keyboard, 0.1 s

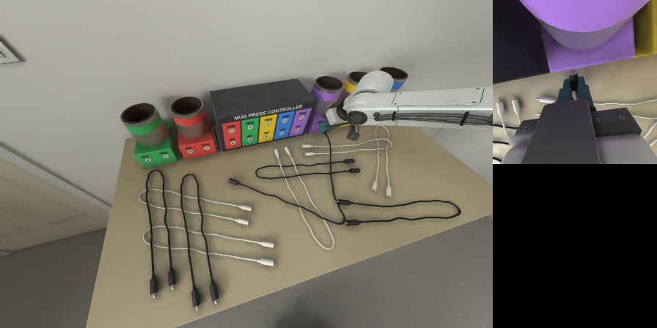R 307 447 488, -10 93 36, 97 0 26, 15. Base. Head -14 54. Camera 497, 0 81 58, 100 0 0

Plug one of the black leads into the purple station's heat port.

> a1 w2 x15
